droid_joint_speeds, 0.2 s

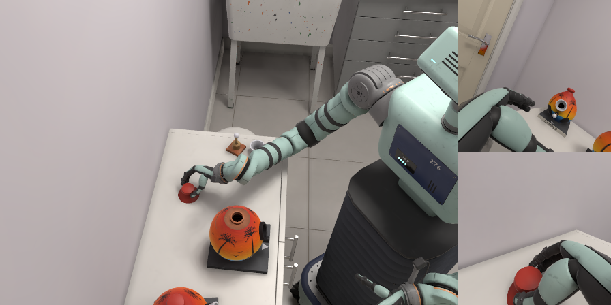R joints 16 26 -4 100 6 -88 143, 546 -405 30, 71 2 -71, 4 -100 0, 37, tips 13 12 105, 18 65 105, 4 60 106. L joints -19 11 -11 141 34 -38 70, 375 132 147, 50 -83 -26, -87 -48 -11, 81, tips 13 10 103, 18 -89 104, 3 -89 105. Torso joints 244. Base. Camera 827 334 1188, -31 -54 -78, -87 50 0

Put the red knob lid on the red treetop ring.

[0.00, 0.00, 0.00, 0.00, 0.00, 0.00, 0.00, 0.75, 0.000, 0.047, -0.007, 0.000, -0.030, -0.005, 0.002, -0.001, -0.004, 0.00, 0.00, 0.00, 0.00, 0.00, 0.00, 0.00, 0.00, 0.000, 0.000, 0.000, 0.000, 0.000, 0.000, 0.000, 0.000, 0.000, 0.000, 0.000, 0.000, 0.00]
